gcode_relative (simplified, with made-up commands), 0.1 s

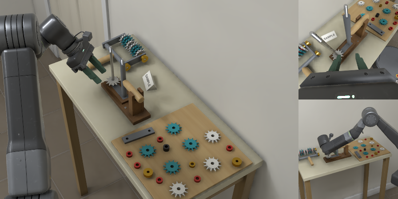R 617 296 103, 26 -57 -78, -91 -41 0, 45. Camera -207 -527 1102, 58 43 -70, 59 -80 0

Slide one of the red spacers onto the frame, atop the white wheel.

G91 G1 X-12.4 Y-17.8 Z2.4
